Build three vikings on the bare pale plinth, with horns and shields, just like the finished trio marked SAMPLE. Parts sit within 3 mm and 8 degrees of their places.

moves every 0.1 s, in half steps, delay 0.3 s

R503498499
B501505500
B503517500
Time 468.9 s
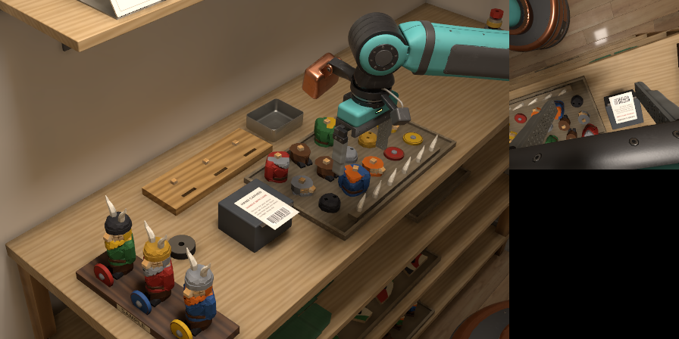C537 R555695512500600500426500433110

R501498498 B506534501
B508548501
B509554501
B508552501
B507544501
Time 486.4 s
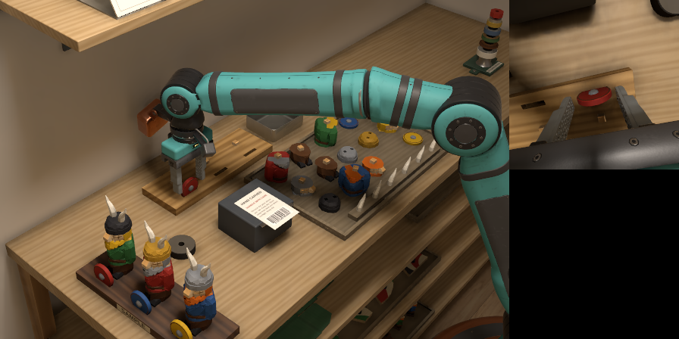C537 R473749560501600499434500425060

R565464549500492500500
R586482566500488500500
R610492585500486500500
R628496598500482500500
R641496607500480500500
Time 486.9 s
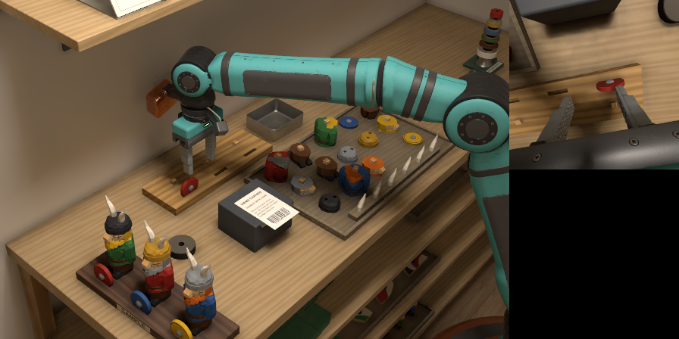C537 R482739567501600499437500422060

R649496613502478501500
R651496614502476501500
R652498617502474501500
R652498617500472500500
R652498617502472501500
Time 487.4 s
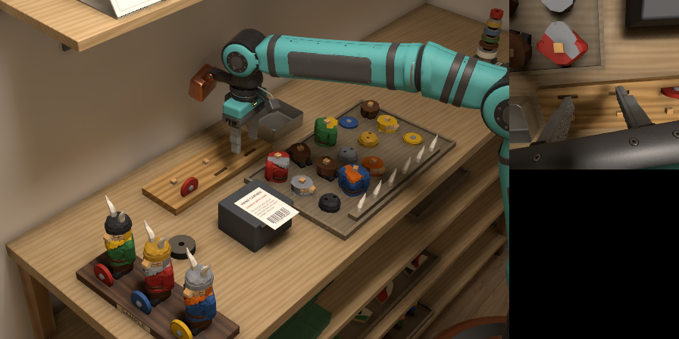C537 R509739588500600499448500414060

R652498617502474501500
R653496615502476501500
R649496613501478498500
R644498611501480498500
R628500601501482498500
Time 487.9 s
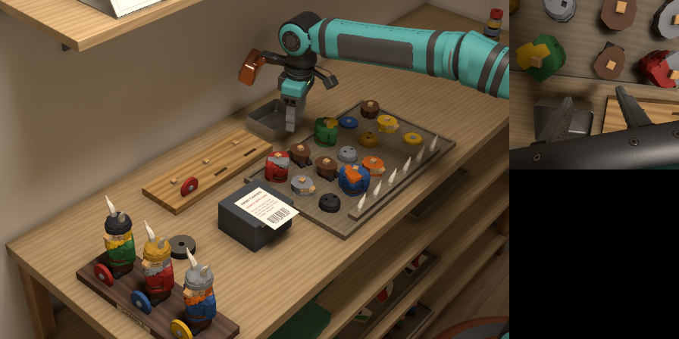C537 R539739612499600500465499406060

R613504586501484498500
R589512567503488499500
R568522552503490499500
R545534534
R526542520
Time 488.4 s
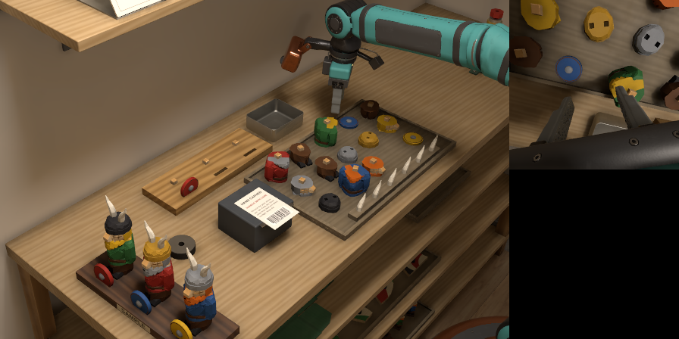C537 R564740632500600499478499403060

R513542509500498500500
R504534502
hold
R501508498
hold
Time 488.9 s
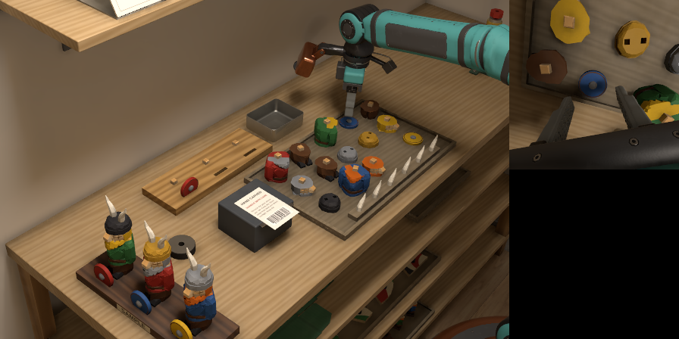C537 R570748637500600500481500402060

hold
R501498498
hold
hold
hold
R499498497
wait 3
R500506500
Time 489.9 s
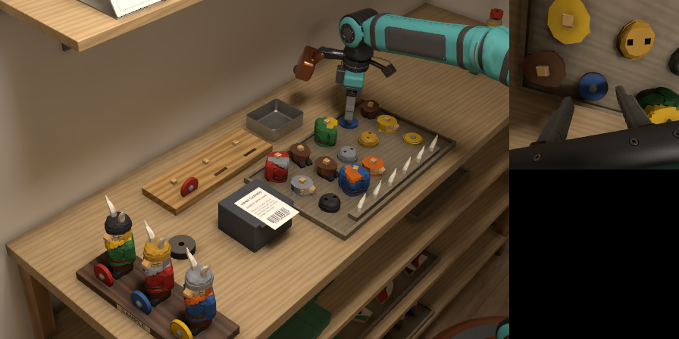C537 R570749636500600500481500402060

R500518500
R499530502
R499536502
R499532502
R500526500
R501518498
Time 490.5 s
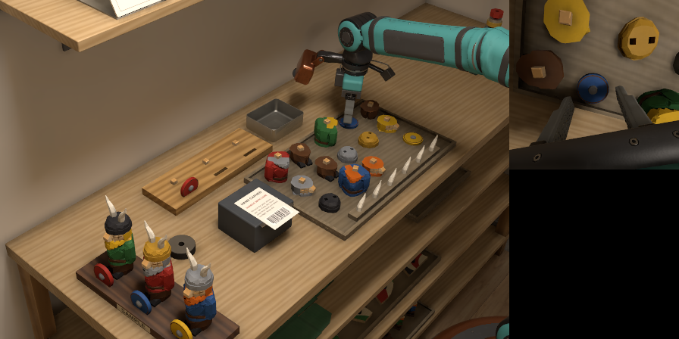C537 R570753637500600500481500402060

R501512498
hold
hold
hold
R501498498500500500497
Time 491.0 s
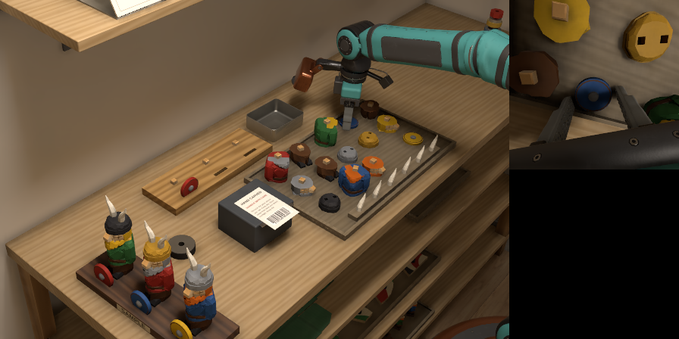C537 R570758637500600500481500402060

R501498498500500500496
hold
R501496498500500500497
hold
R501496498500500500497
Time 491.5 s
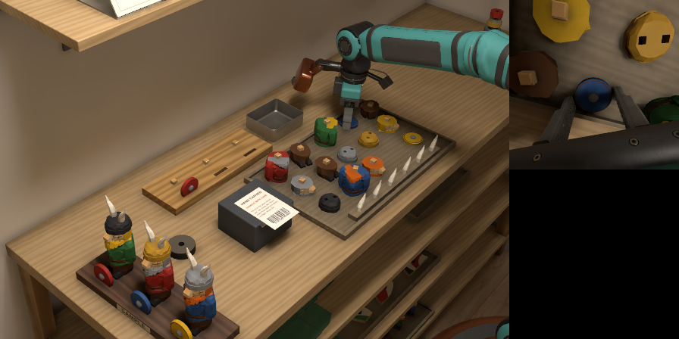C537 R570758637500600500481500402056

hold
R501498498500500500497
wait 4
R498488499500502500496
R497476501502504501509
R494460504502510505500
R487452507504514511500
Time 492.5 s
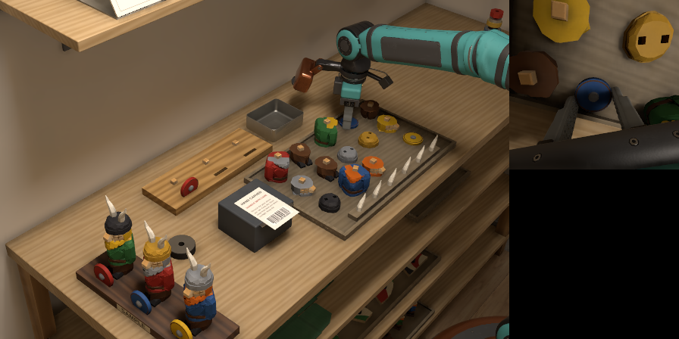C537 R570758637500600500481500402048

R480456512504522518500
R473468518508530524500
R469480522512536533500
R468488524517540538500
R469492527522542540500
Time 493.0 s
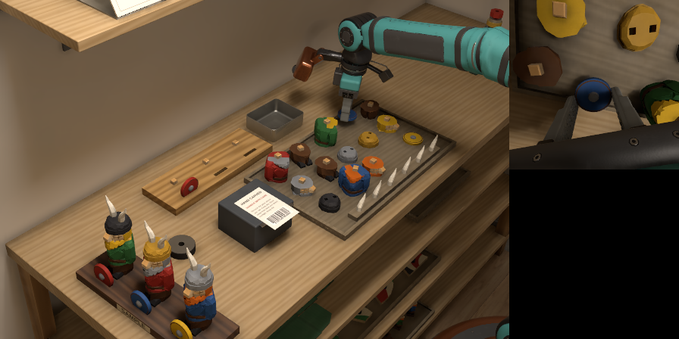C537 R567751639494600502472500404048

R469494527522542540500
R470496528522538536500
R474498525520534530500
R479502519518526522500
R487508513514518516500
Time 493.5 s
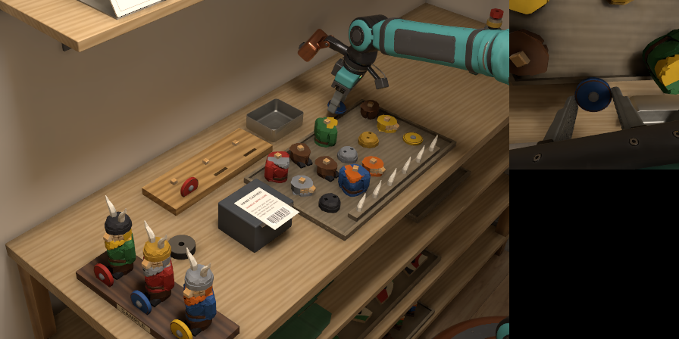C537 R561749644471594518446500416048

R493508505509510509500
hold
R500498500
hold
hold
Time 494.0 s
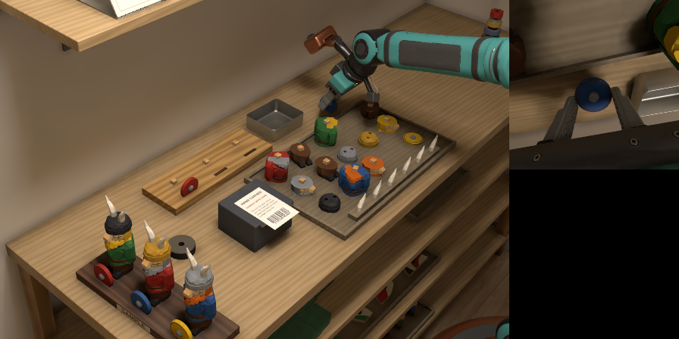C537 R557750648463587533434500425048

R501498498
R501500498
R501508498
R501518498
R501524498
R501526498
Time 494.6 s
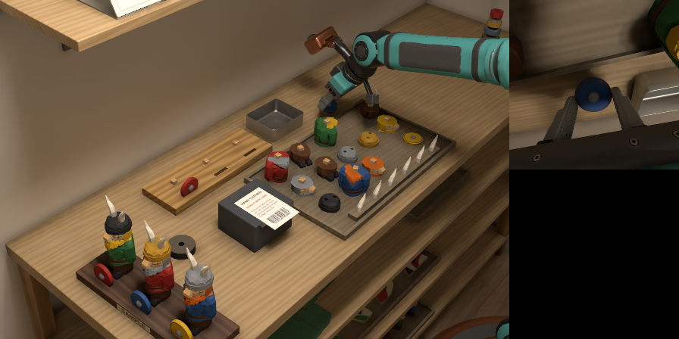C537 R557751648463587533433500425048

R504520497
R504512496
R507500495
R506490492
R508484493497502496500
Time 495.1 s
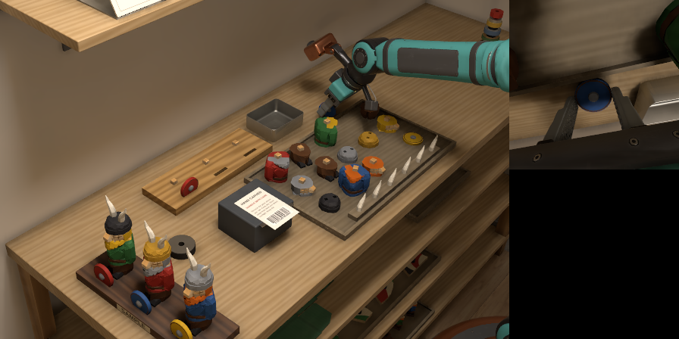C537 R557756647463587533434500425048

R510484489491502491500
R513488488483500480500
R513490488474500471500
R513496488467500463500
R513496488463500459500
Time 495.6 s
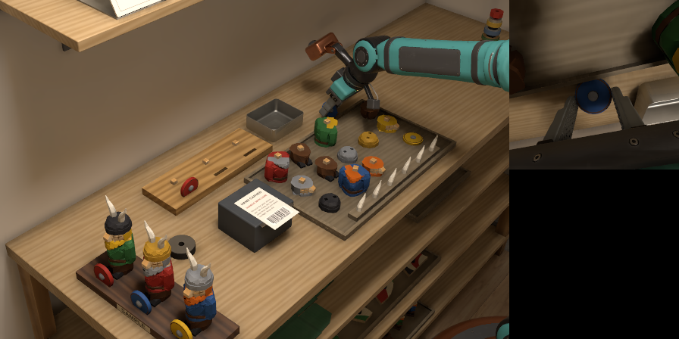C537 R559754646466589530433500426049

R513498488462500456500
R511498488462500456500
R509500491467500463500
R505500494472500470500
R504504496482500482500
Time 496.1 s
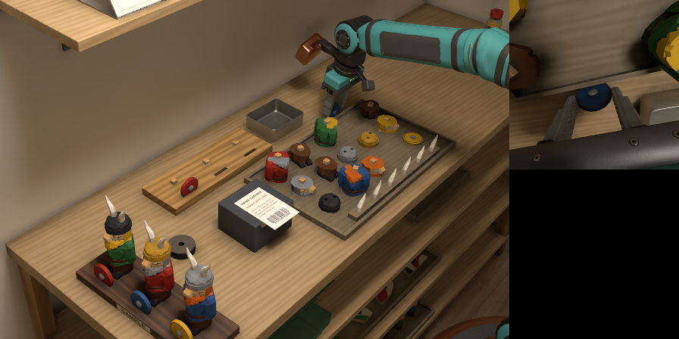C537 R561753644493600507433500426048

R502508496
R501512498
R501512498502500501500
R498506499
R497496501501500503509
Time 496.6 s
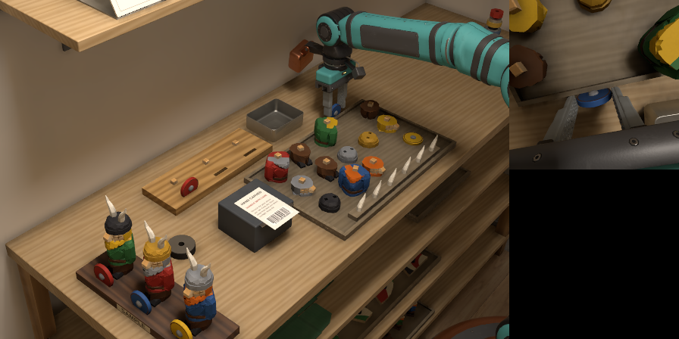C537 R562754643506600494433500426049

R493484496501500503500
R488468492
R474446476
R456432458
R428434434
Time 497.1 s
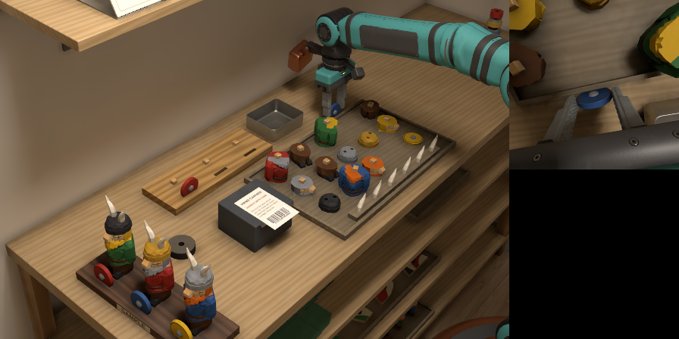C537 R561753643505600495433500426049

R406446412
R383466394
R372482381
R364492375501498503500
R360496373
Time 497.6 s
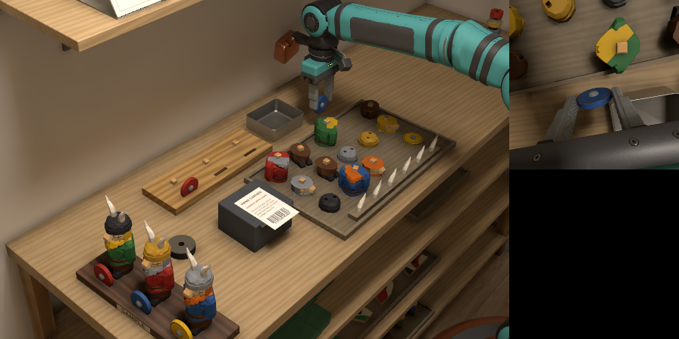C537 R546741630506600496433501426049

R360498373
R360500373
R360502373
R363506377
R375520388
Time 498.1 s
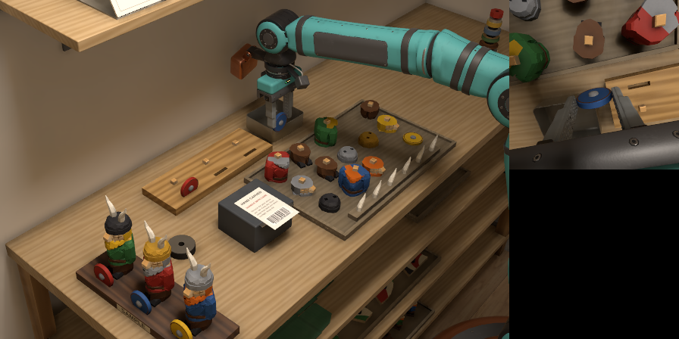C537 R518741606505600497434501425049

R392530403499498502500
R419534425
R442530446
R467518468
R486508484
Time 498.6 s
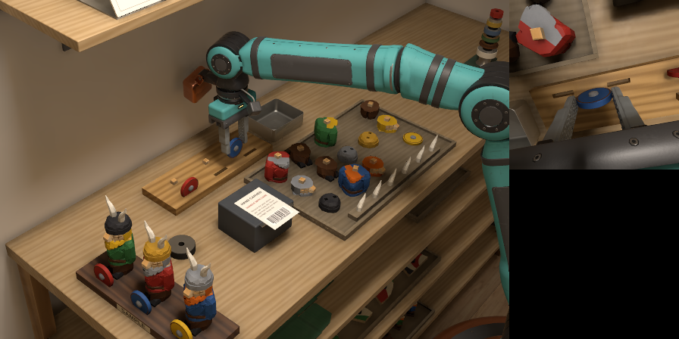C537 R494745584505600497434501425049

hold
hold
hold
hold
hold
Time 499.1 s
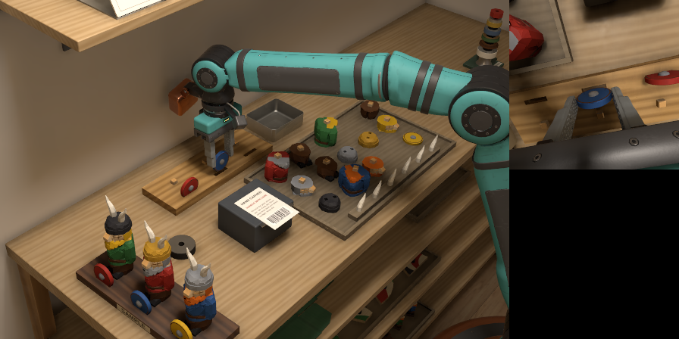C537 R489748579504600497435500424049

R504496502
R505496503
hold
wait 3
R503498499500502500500
R501500498498502499500
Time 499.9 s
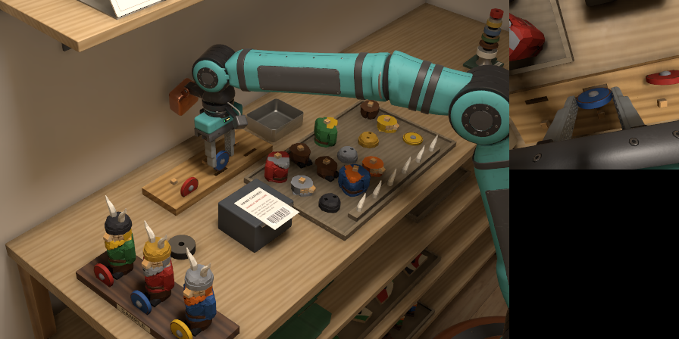C537 R490748580504600497435500424049

R501504498
R503506499
R503506499
R503506499
R503506499
R502508501
hold
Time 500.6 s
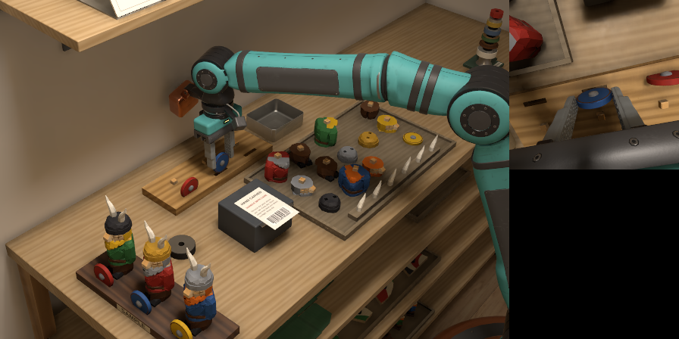C537 R490749580505600496434500425049

hold
hold
hold
R503500499500500500490
R503502499
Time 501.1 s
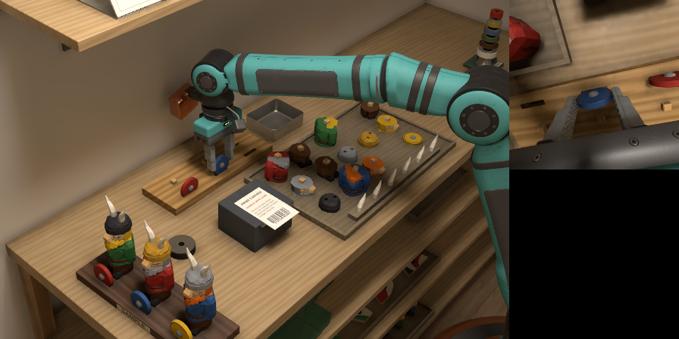C537 R490751580505600496434500425049

R503504499
R503504499
hold
R503500499500500500513
hold
hold
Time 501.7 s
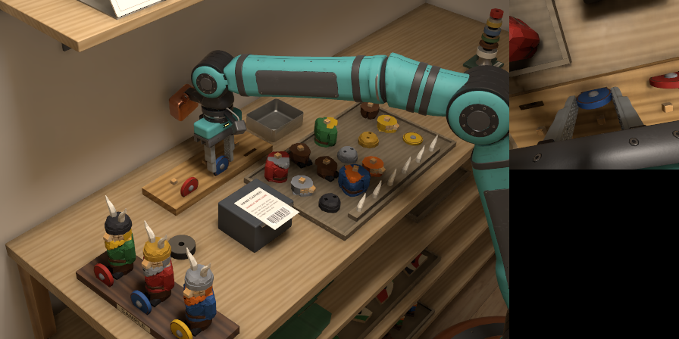C537 R490752580505600496434500425047

hold
R504494502
R502484501
R504470502
R506452501
R514438503500498500500
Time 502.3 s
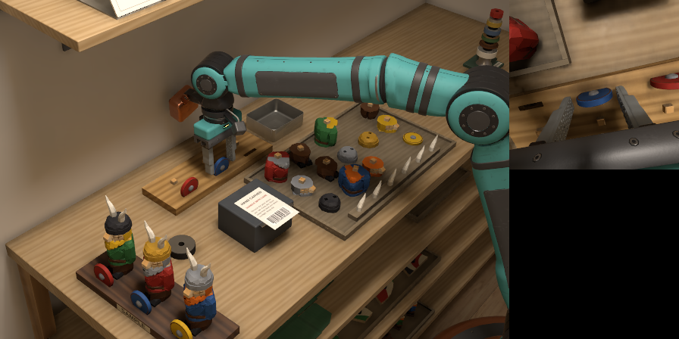C537 R490752580505600496434500425060

R531438509500494500500
R550446516501490503500
R577464525501488503500
R602480533501484503500
R630492541502480501500
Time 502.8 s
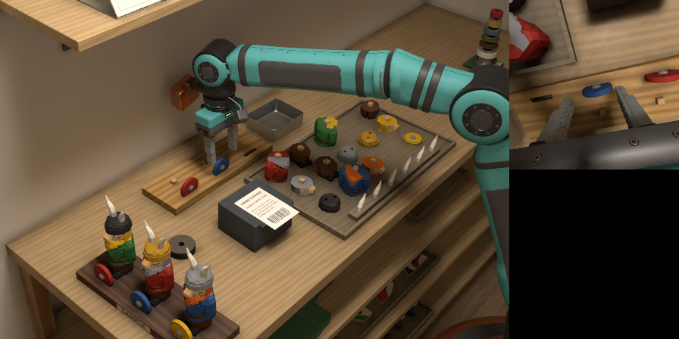C537 R492742581505600496435500424060

R649496546502476501500
R666496553502472501500
R675496557501468503500
R680498560501464503500
R680498560501462503500
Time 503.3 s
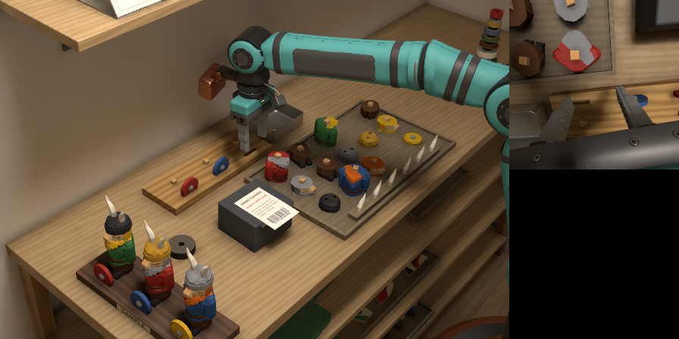C537 R515739588504600497446500416060

R681498558502462501500
R681498558504462502500
R681498558504462502500
R681498558501462503500
R680498557501464503500
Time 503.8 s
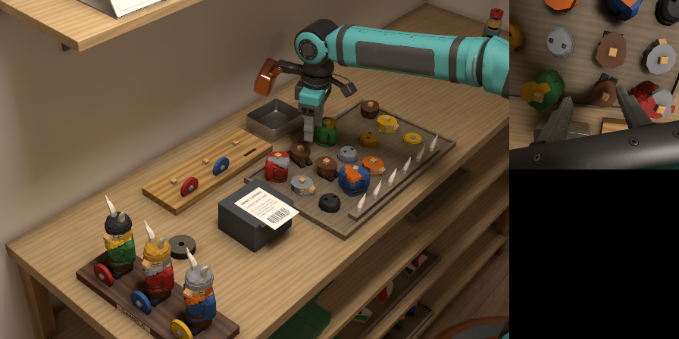C537 R551739600503600498468499405060

R673502556502468501500
R660512552502472501500
R642522547502476501500
R616536536500482500500
R593544529501486498500
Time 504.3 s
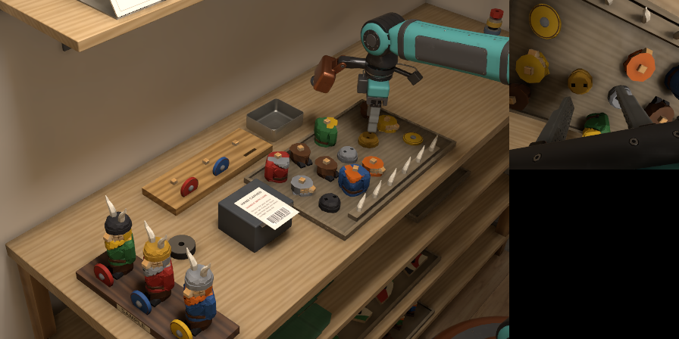C537 R586740612500600500493500400060

R563542521501490498500
R542532514501492498500
R521518506
hold
hold
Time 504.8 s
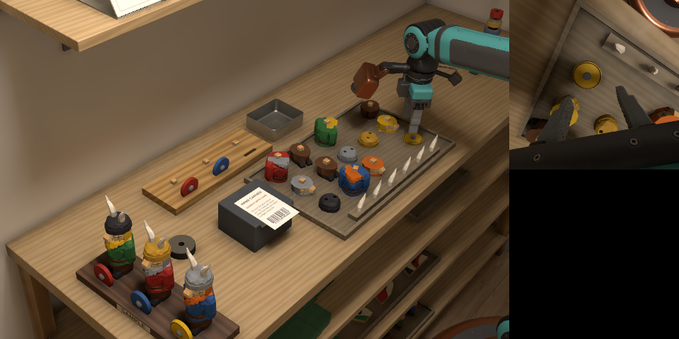C537 R607747619500600500505500400060

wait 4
R499498497
hold
hold
R500508500
R499520502
R499532502
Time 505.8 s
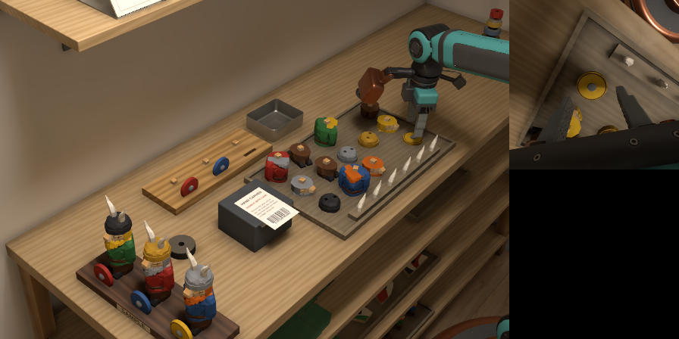C537 R609749619500600500507500400060

R499536502
R499532502
R500528500
R500520500
R501512498
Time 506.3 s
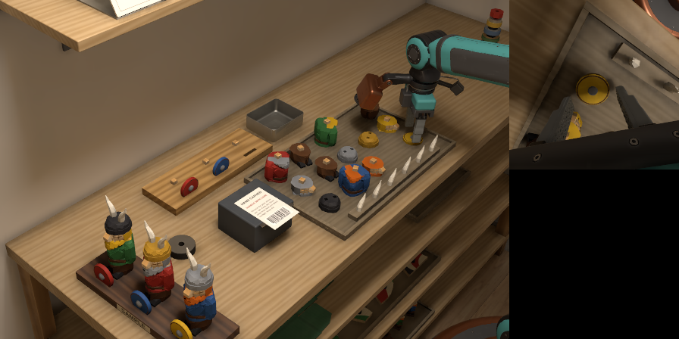C537 R609755620500600500507500400060

hold
hold
R501500498
R501500498500500500497
R501498498500500500496
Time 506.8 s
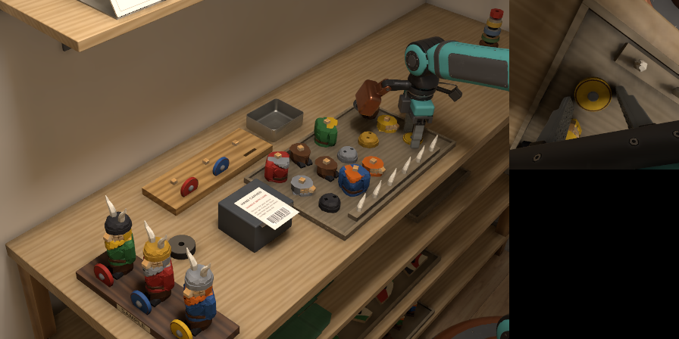C537 R609758620500600500507500400060

hold
R501498498500500500497
R501498498
R501498498500500500497
hold
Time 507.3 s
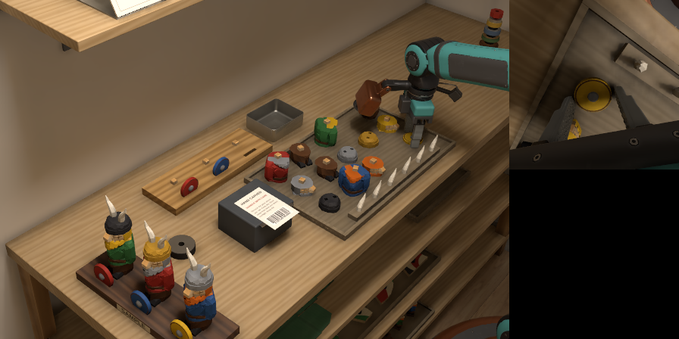C537 R609758620500600500507500400053

R501498498500500500497
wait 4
R498486499
R496472500502502501500
R486450506501508503500
R470434514501514503500
R446434527501524507500
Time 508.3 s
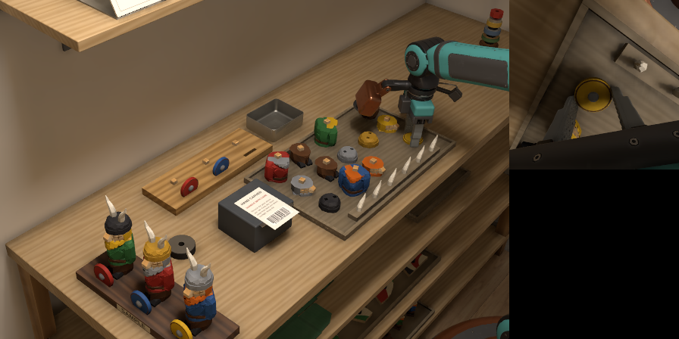C537 R608758620500600500507500400049

R422442539500534513500
R396462551503544521500
R377476561505554530500
R364490570510560538500
R360494573515564546500
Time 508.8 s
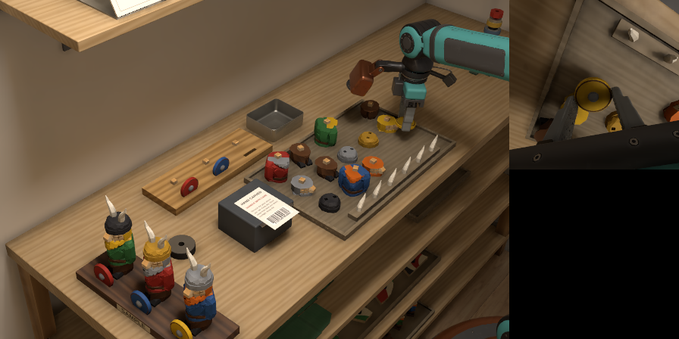C537 R599746625496600501492500400049

R364498575521562547500
R371504569523556543500
R391516561522546536500
R413526548520538528500
R441530533515526519500
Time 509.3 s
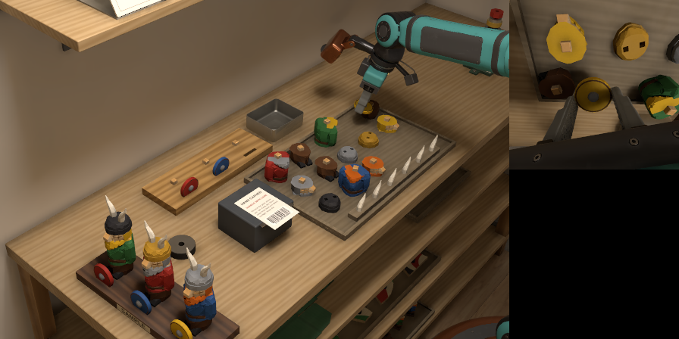C537 R572745639473595515452500412049

R463526520512516513500
R482516509
R494508504503504504500
hold
hold
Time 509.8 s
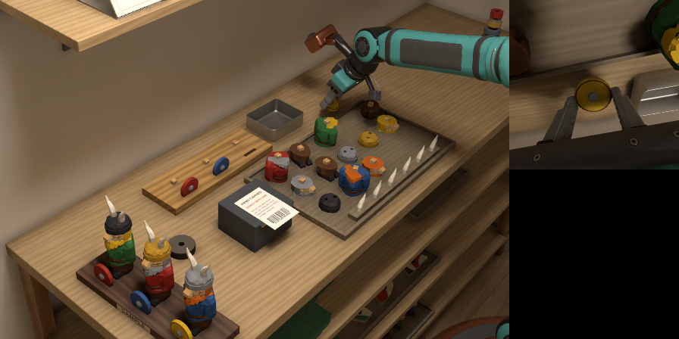C537 R557750647463587532434500425049

hold
hold
R501506498
R503516499
R503526499
R503528499
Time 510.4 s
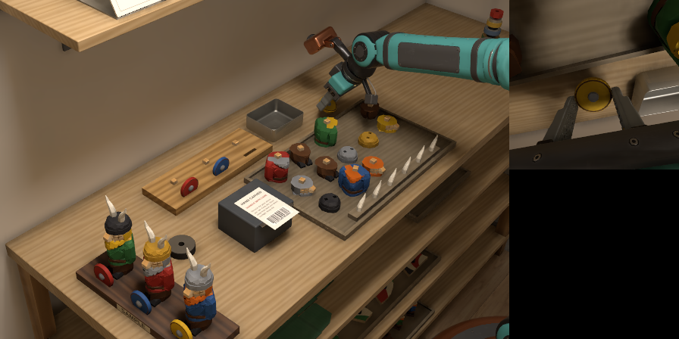C537 R557751648463587533433500426049

R504522496
R505512494
R506498492
R507490495
R508484493497500496500
